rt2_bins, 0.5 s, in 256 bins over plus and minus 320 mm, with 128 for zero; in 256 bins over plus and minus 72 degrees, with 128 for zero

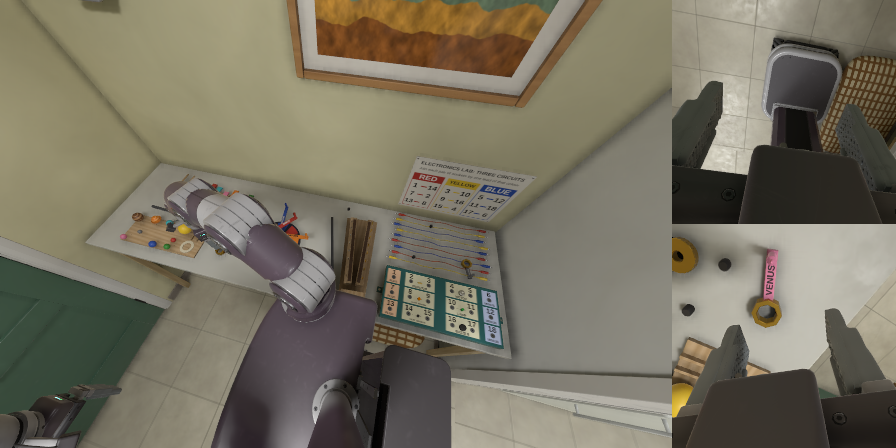R 530 -351 137, -5 -1 -100, -68 74 3, 64. L 423 159 312, 0 0 -100, 0 -100 0, 94. Base. Head -75 58. Camera -39 -68 923, 14 -51 -85, -97 -26 0

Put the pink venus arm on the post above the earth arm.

0 149 136 120 129 125 101 81 128 128 128 128 128 128 0 128 128 128 128 128
